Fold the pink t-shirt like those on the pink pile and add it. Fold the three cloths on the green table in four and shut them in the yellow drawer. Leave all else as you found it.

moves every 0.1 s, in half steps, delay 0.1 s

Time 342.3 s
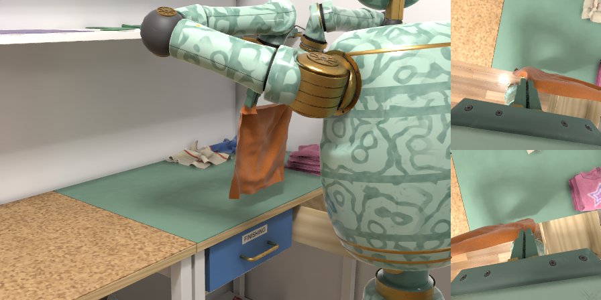C514 R545556613475594523566499575002e612511648 L512556575474594522566501575002e466511524

R535516467484500483500 L538514468486500483500e503488497
R525526477486500485500 L525524477486500485500e500500498
R515534486489500488500 L515532486489500488500
R506540492494500493500 L507540494494500493500
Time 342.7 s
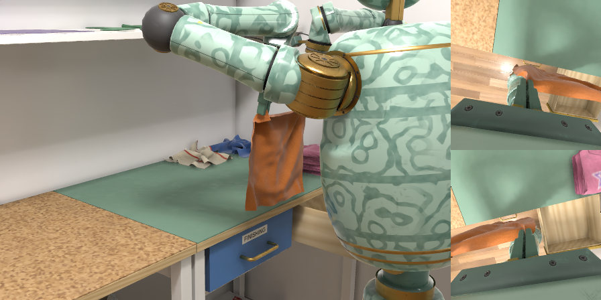C514 R552561606486598512566500575002e613512648 L519561569485598512566501575002e466510524

R503544497497500497500e494536508 L503544495
R503546497e494540508 L503546495500500498500
R501544498e493538506 L503544497
R501544498 L501544498
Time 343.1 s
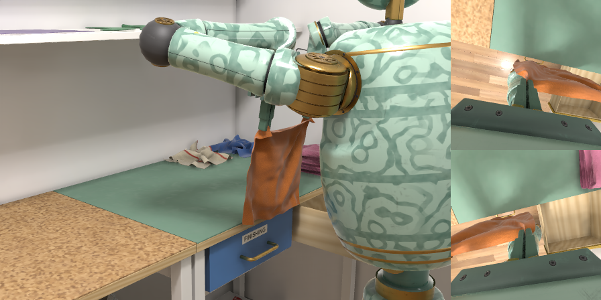C514 R552571606488599511566500575002e611520650 L520572569487599510566501575002e465518526

R502544500 L502544500
R502546500 L502546500
R502546500 L501546498e498544507
R501546498500500498500 L500546498
